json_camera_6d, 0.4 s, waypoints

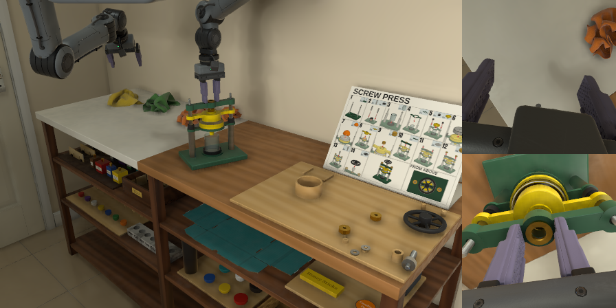R -72 -196 1491, 2 92 40, -91 19 -38, 34. L -408 -357 1650, -1 53 85, 100 -7 5, 94. Base. Camera 648, -2 -92 -40
{"right": {"position": [-0.072, -0.196, 1.491], "rotation": [0.423, 0.356, -0.833, -0.906, 0.186, -0.381], "gripper": 0.034}, "left": {"position": [-0.408, -0.357, 1.650], "rotation": [-0.083, -0.843, 0.531, 0.997, -0.067, 0.049], "gripper": 0.094}, "base": [0.000, 0.000, 0.000]}

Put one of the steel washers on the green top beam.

{"right": {"position": [-0.072, -0.204, 1.488], "rotation": [0.423, 0.357, -0.833, -0.906, 0.186, -0.380], "gripper": 0.040}, "left": {"position": [-0.408, -0.357, 1.650], "rotation": [-0.083, -0.843, 0.531, 0.997, -0.067, 0.049], "gripper": 0.094}, "base": [0.000, 0.000, 0.000]}
